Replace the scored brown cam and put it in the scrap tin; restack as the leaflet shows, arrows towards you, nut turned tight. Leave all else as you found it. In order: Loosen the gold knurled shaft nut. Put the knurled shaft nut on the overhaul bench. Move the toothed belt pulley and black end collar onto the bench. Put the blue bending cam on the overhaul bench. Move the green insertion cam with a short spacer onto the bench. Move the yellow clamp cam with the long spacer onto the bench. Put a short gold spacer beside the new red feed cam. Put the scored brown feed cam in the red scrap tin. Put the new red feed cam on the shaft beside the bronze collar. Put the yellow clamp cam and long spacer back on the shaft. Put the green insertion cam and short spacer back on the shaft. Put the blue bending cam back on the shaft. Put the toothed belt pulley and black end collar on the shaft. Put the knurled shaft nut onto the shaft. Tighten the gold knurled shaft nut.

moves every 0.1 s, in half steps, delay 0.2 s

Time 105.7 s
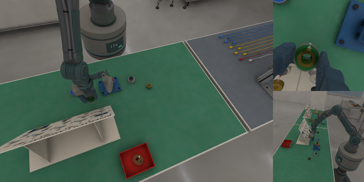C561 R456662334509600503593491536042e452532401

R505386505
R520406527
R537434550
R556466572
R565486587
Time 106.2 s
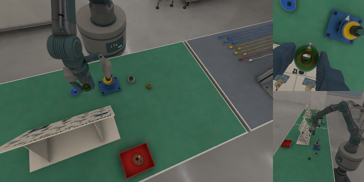C561 R460638339509600503593491536042e454520415

R570496592
R565496587
R551496569
R534498546
R517498523
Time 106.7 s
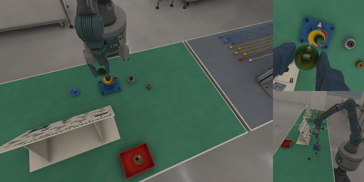C561 R476636358508600503593491536042e460512429

R506496509
hold
hold
hold
R500504502
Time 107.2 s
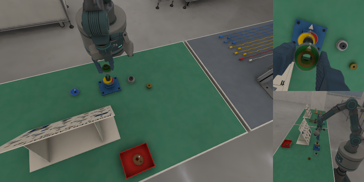C561 R478636361509600504593490536042e460511431

R500512502
R500524502
R498530502498498500500
R499536504
R499540504
R500548502
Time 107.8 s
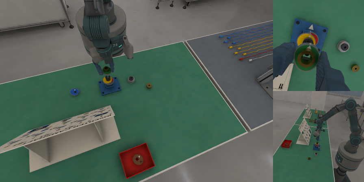C561 R478642361509600503592490537042e461513427

R500556502
R500544502
R500524502
R500506502
hold
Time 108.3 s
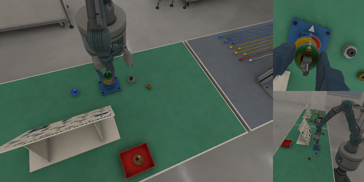C561 R478655361509600504592490537042e462517419

hold
R501500504500500500510
hold
hold
hold
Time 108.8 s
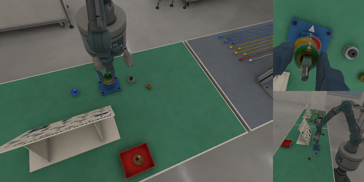C561 R478655361509600503592491537052e462518419

R500492502
R505482503
R507462505500500500510
R505440505
R501424504
R500418502
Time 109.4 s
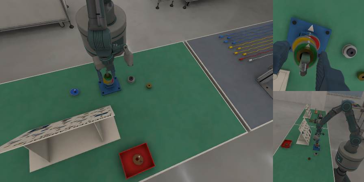C561 R479651361509600503593491537054e462515423

R494422501
R481430498
R458452492
R432484486
R416518481500502500500
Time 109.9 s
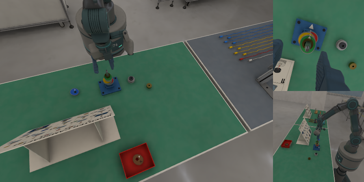C561 R476632361509600503592491537062e459509434

R412544479
R416558481
R423568483500502502500
R427572484
R427574484
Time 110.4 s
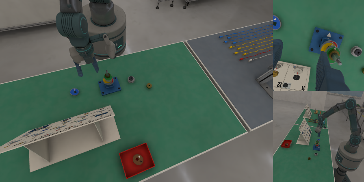C561 R456640356510599503593490536062e451514424

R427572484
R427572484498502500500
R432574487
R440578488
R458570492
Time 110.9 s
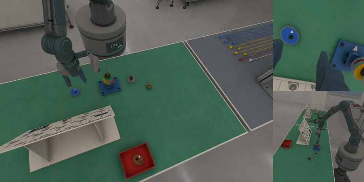C561 R437659351510599504593490534062e441525410

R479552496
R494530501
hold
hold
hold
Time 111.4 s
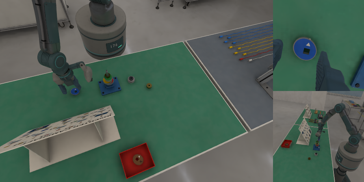C561 R430673350509599503593490534062e437532402

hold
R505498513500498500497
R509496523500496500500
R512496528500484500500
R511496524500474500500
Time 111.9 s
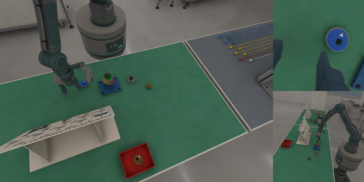C561 R430673351509600504593490535062e437531403

R512498526500466500500
R510496531500464500500
R511496534500462500500
R513496532500462500500
R512498528500464500500
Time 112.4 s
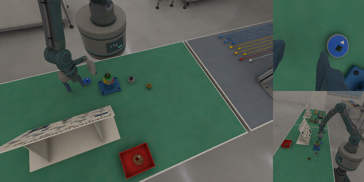C561 R433673357508600505581490557059e439529405

R510498527500468500500
R510500527500478500500
R510498527500490500500
R508498519
hold
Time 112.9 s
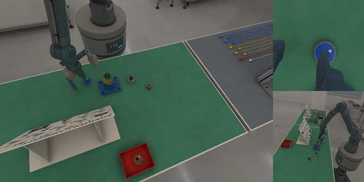C561 R436673364506600507564491577059e441527407

hold
hold
R510496516500498500500
R521496530
R527496539
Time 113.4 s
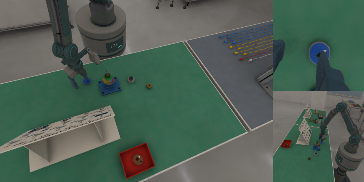C561 R437673366506600507563491577059e442526408

R526498536
R515498523
hold
hold
hold
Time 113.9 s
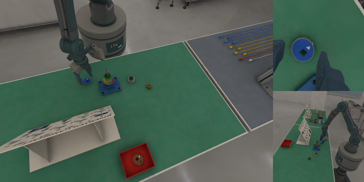C561 R442673372506600507563491577059e444524410

hold
R500520500
R498538498
R495538497502500500500
R495520495500500500493
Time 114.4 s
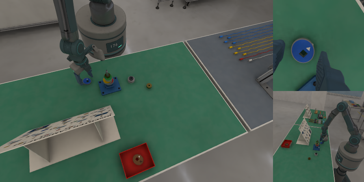C561 R442677372506600507563491577059e444527407

R497508496
hold
R498498500
R498498500500500500460
R500498502500500500460
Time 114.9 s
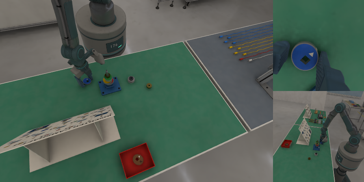C561 R441680371506600508563490577052e443529404

R500498502500500500490
R501498504500500500490
R500490502500500500490
R500476502
R500452502
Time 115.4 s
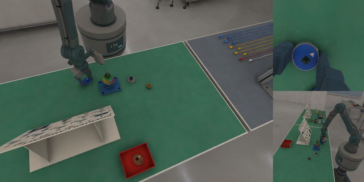C561 R441680371506600508563490577045e443529404

R499424504
R498402502
R500390500
R506390499
R514392499
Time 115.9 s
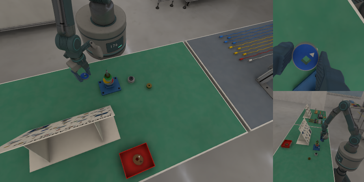C561 R441661371506600507563491577045e445518418

R530402498
R554414493
R577436488
R595458486
R601480485500498498500
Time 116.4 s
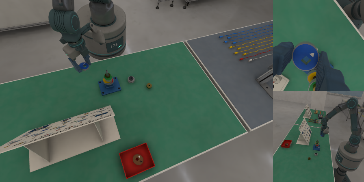C561 R451639369505600508563491577045e451510433

R602492487
R586498490
R562498493
R534498497
R514498499
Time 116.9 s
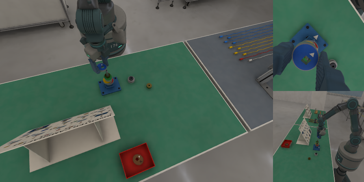C561 R473636365505600508562490578045e459510432

hold
hold
R500502502
R500510502500502500500
R500522502
R500528502
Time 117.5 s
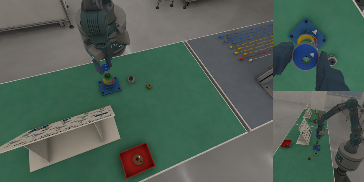C561 R475637365506599508562490578045e460511431

R501532504
R501530504498500500500
R499528504
R501524504
R501520504
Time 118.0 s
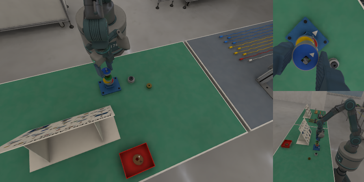C561 R475645365506600508563490577045e461513426

R500514502
R500508502
hold
hold
R500500502500500500511
